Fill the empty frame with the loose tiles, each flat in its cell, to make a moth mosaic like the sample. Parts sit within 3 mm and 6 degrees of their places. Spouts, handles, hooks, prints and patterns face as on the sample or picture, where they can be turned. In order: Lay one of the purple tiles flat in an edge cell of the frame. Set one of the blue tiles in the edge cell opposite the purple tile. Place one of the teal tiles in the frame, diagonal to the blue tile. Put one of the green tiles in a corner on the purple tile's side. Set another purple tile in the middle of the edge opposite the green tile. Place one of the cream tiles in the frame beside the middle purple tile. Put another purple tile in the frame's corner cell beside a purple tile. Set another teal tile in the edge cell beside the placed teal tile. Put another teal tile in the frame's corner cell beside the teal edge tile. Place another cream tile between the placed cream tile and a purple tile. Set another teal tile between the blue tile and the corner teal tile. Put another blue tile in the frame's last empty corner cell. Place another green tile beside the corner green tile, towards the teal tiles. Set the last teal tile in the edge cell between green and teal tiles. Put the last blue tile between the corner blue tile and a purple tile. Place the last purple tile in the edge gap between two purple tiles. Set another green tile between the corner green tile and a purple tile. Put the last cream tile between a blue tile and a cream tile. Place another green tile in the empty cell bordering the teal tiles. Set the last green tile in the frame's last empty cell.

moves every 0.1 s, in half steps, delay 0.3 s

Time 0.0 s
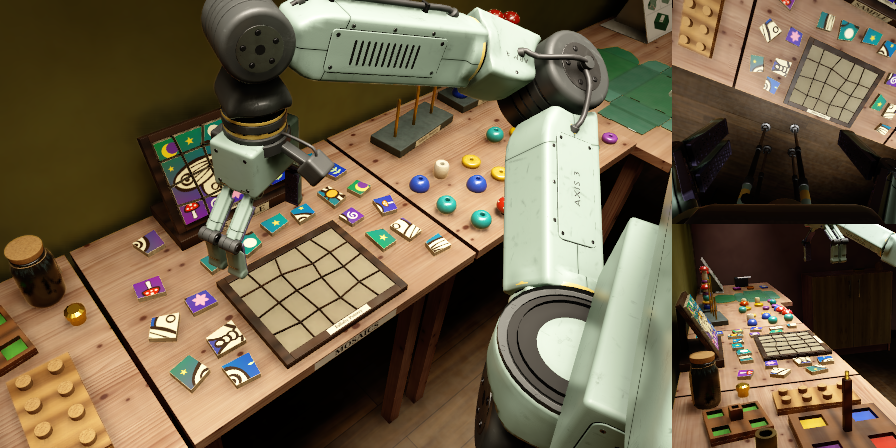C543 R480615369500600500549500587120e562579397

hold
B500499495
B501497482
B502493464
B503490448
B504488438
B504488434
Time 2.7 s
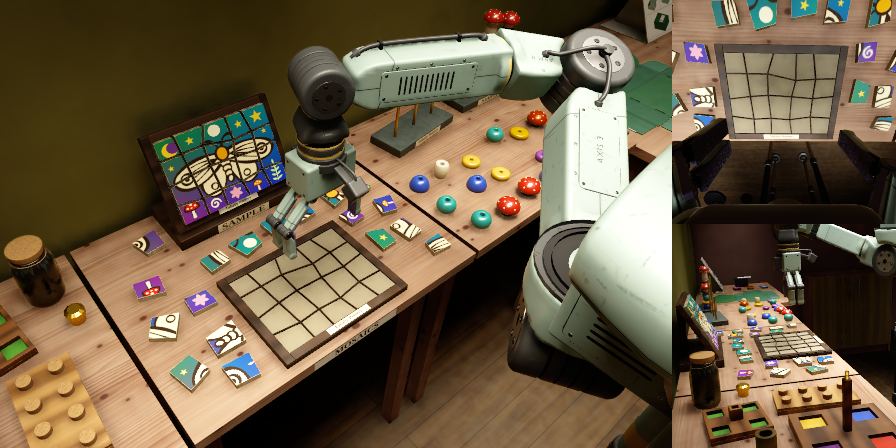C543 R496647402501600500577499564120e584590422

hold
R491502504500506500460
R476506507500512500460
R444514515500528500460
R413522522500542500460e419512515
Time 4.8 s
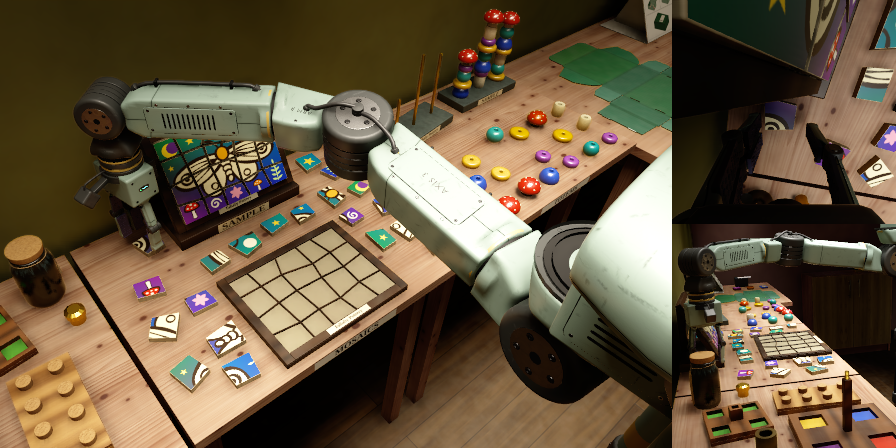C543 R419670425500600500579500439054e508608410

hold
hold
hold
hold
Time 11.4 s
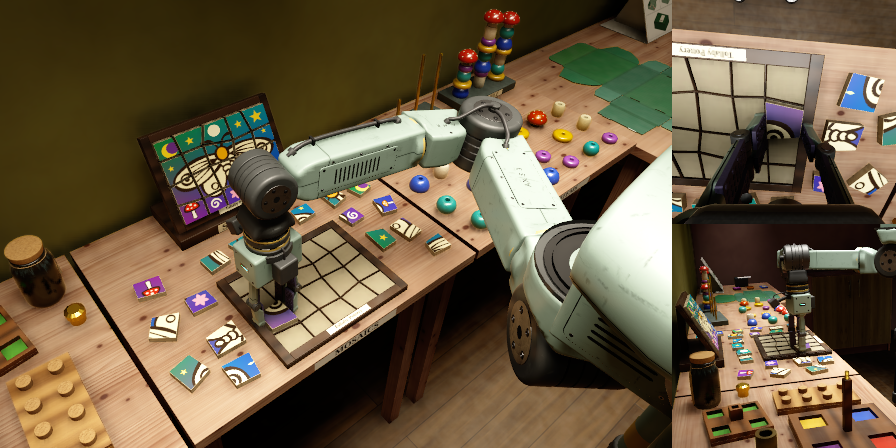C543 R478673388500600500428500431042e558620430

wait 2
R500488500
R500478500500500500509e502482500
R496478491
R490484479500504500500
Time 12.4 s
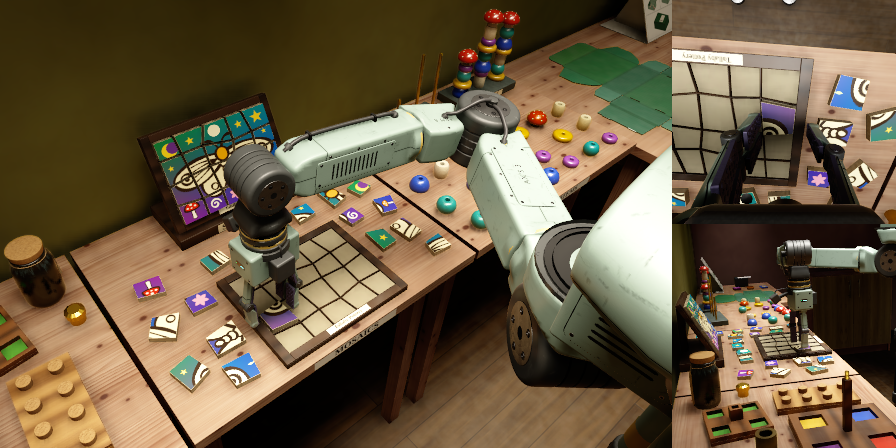C543 R477669385500600500426500433056e556617430

R475510433500516500500e438492483
R484508462500510502500e464500488
R493502486
hold
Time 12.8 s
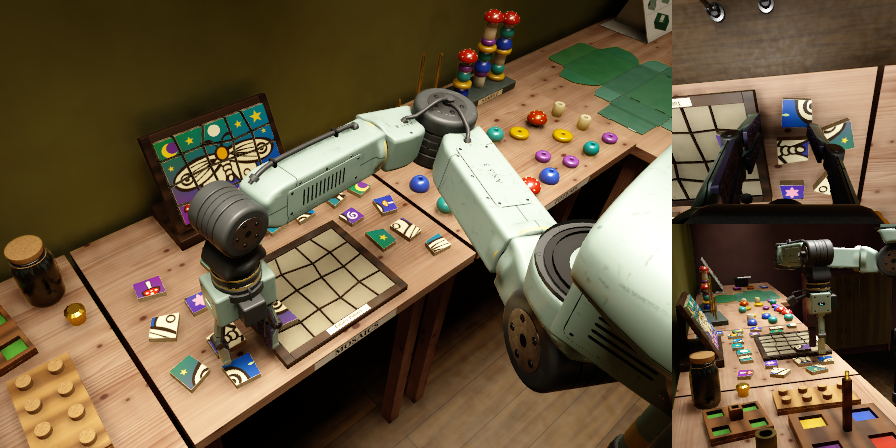C543 R470670367501600501416501445056e539615427

hold
hold
R500516500498498500500
R500530500
R500530500
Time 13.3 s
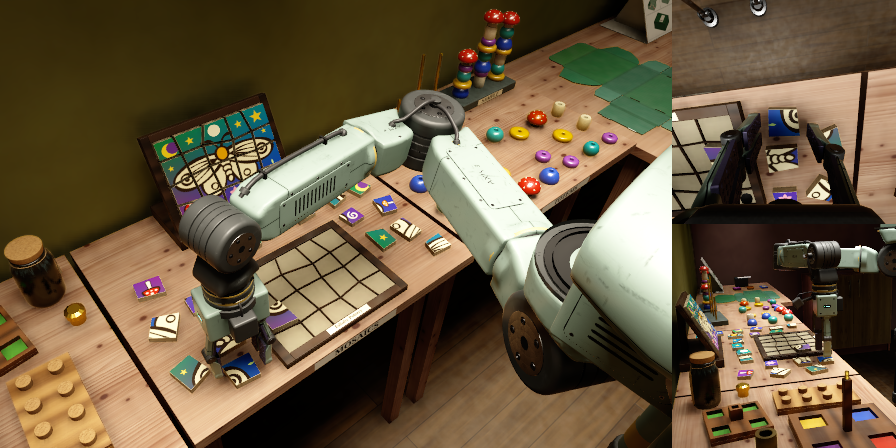C543 R468671364500600501415500448056e535615425

R500518500
R500508500
hold
hold
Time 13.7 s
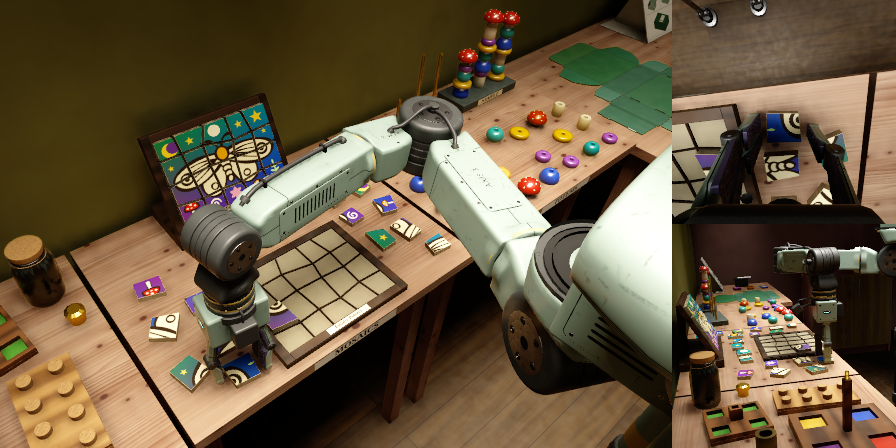C543 R468675364500600500415500447056e535618425

R500500500500500500483
hold
hold
hold
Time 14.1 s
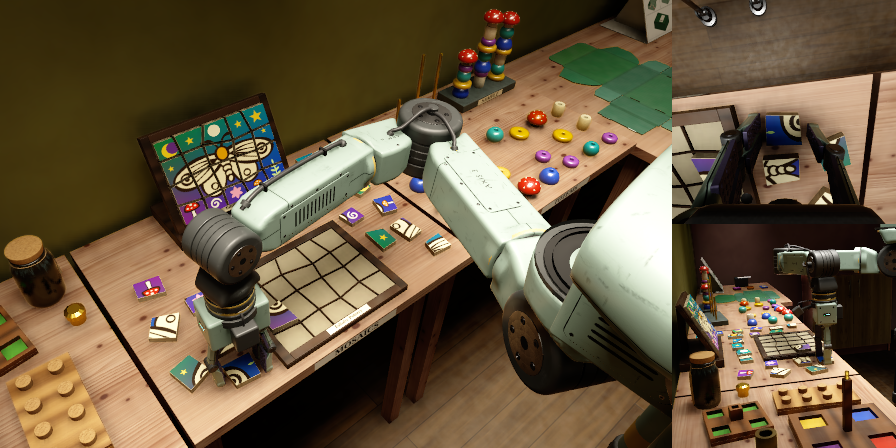C543 R468676364500600500415500447056e535619425

hold
hold
hold
R500500500500500500493
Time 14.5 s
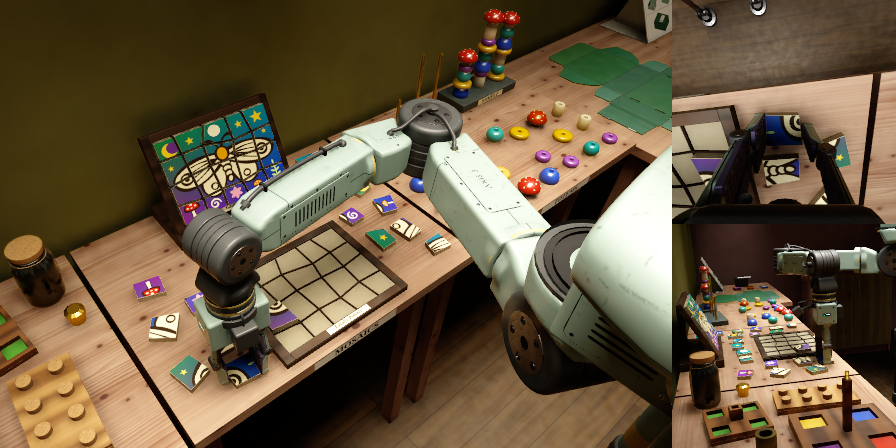C543 R468676364500600500415500447043e535619425

R500500500500500500504
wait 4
R500490500
R502478502
R507464508502506500500
R517460518500516500500
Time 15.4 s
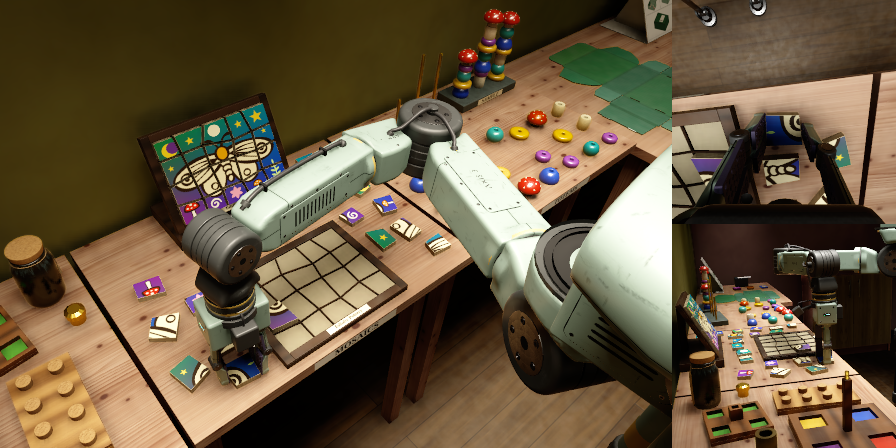C543 R468676364500600500415500447043e535619425

R538464543500536500500e560472515
R559472568500556500500
R577482588500574498500
R584490596500580498500e634494512
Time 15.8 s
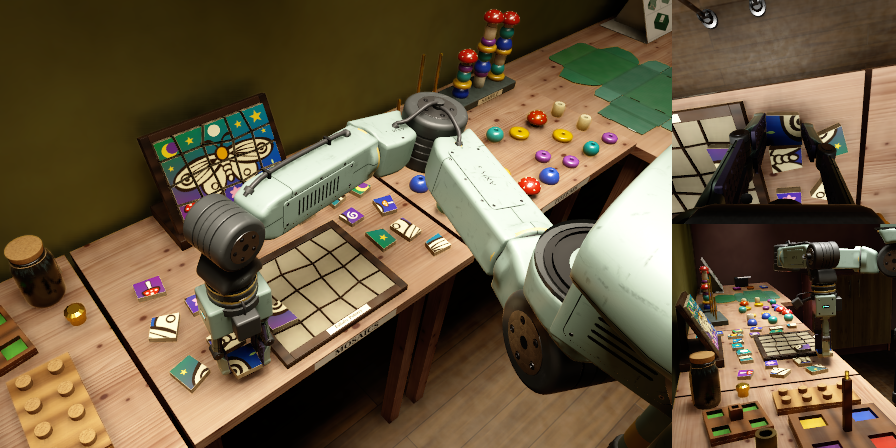C543 R470670365500600500413500451043e537616426

R587496598500582498500e642498504
R591498601500584500500e647498491
R587502598500582500500e635502480
R589508599500584498500e631502471
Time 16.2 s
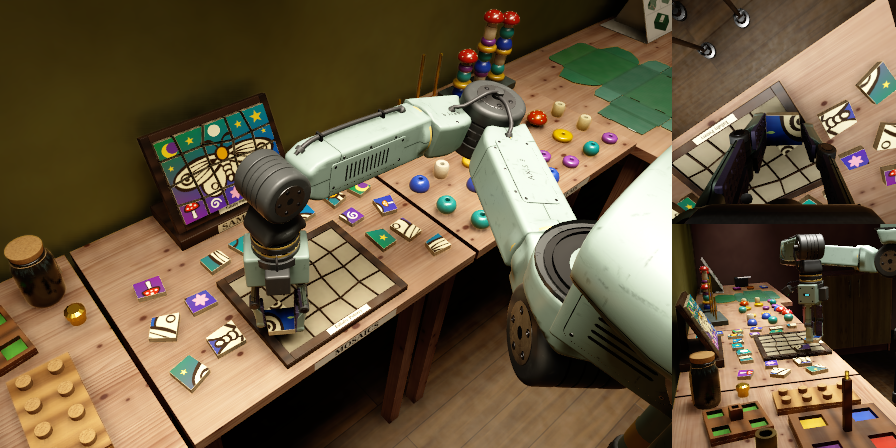C543 R484666382500600500400500496043e560613430

R582510593500580498500e611502467
R571514581500568498500e593502467
R551514558500548498500
R530512533502526498500
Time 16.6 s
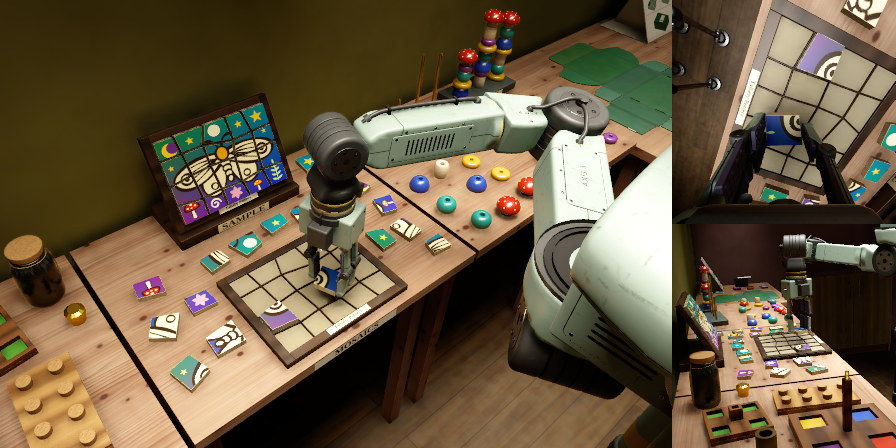C543 R503666402500600500415500553043e590613426

R510506512502510500500
R502502502
R500500500500500500500
hold
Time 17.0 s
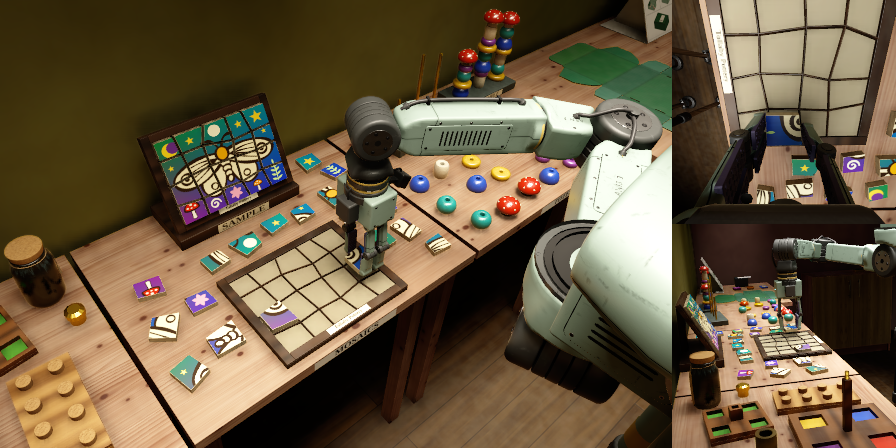C543 R514669415500600500440500580043e604614421

hold
R500508500
R500516500
R500520500
R500514500
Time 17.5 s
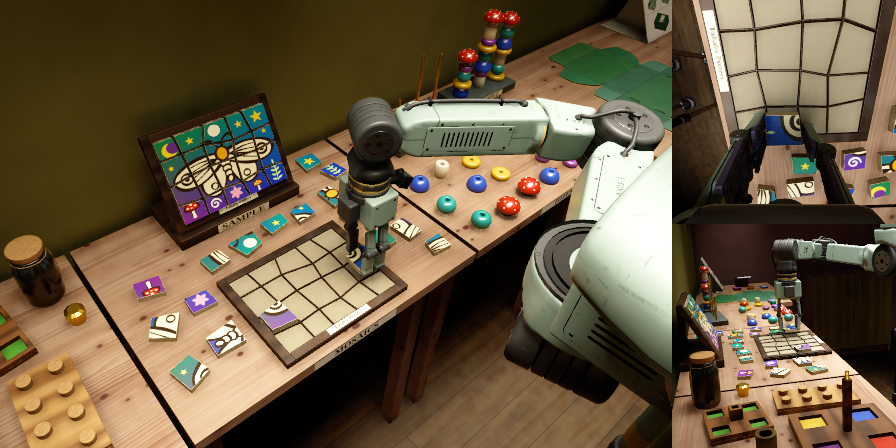C543 R514670415500600500441500581043e604615421

R500510500
R500508500500500500510
R500508500500500500506
hold
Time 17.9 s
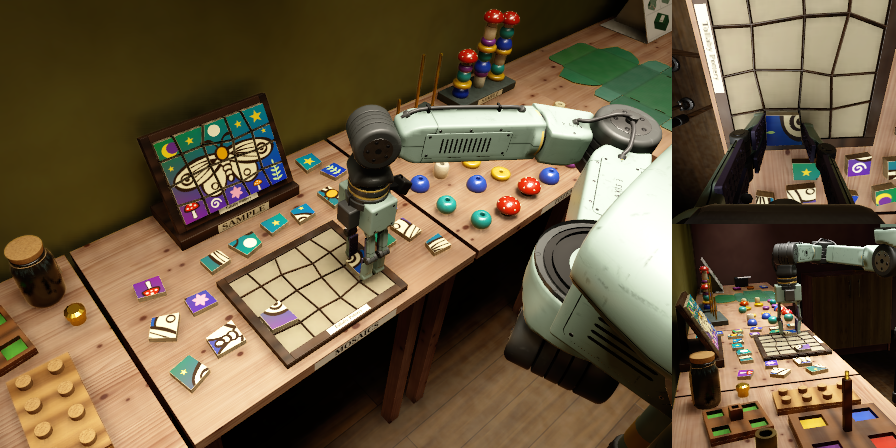C543 R514673415500600500441500581043e604616421

hold
hold
hold
R500500500500500500489
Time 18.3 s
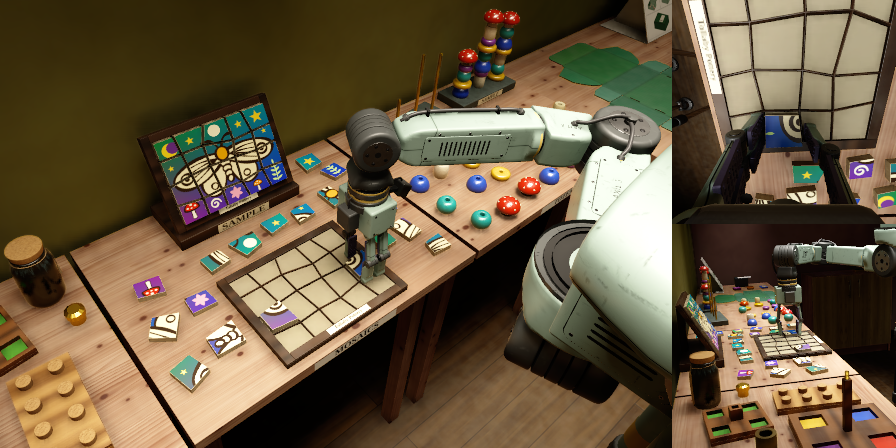C543 R514674415500600501441500581049e604617421

hold
hold
hold
R498500500
R498500498500500500493
